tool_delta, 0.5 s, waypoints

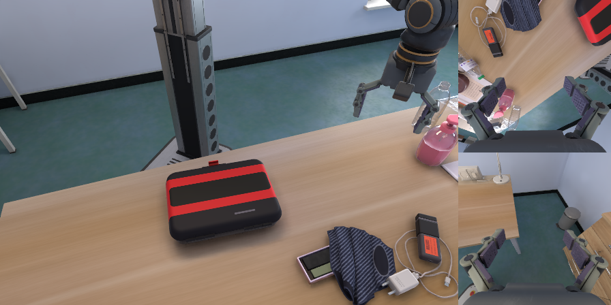R -738 353 651, 3 50 -87, -100 -4 -5, 106. L 317 419 494, 0 100 0, -88 0 47, 106. Camera 692, -2 71 70, 100 2 0

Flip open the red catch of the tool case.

R483499510 L500500519
